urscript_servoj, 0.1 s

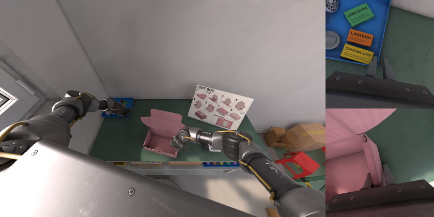R joints 53 -1 -107 67 -52 -39 150, 437 1 800, 23 2 -97, 4 -100 -2, 22. L joints 59 42 -114 57 -17 -15 125, 599 492 827, 46 14 -87, 29 -96 0, 17. Torso joints 935. Base. Camera 118 21 1626, 60 18 -78, 29 -96 0
servoj([0.9260, -0.0204, -1.8754, 1.1758, -0.9062, -0.6806, 2.6218]) # right
rq_move(205) # right
servoj([1.0293, 0.7274, -1.9890, 0.9877, -0.2957, -0.2615, 2.1899]) # left
rq_move(216) # left
set_torso([0.935])
set_base([0.000, 0.000, 0.0000])

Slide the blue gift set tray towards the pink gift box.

servoj([0.9053, -0.0403, -1.9027, 1.1232, -0.8575, -0.6953, 2.5994]) # right
servoj([0.9711, 0.6378, -1.9757, 0.7836, -0.2722, -0.1588, 2.1711]) # left
set_torso([0.934])
set_base([0.000, 0.000, 0.0001])
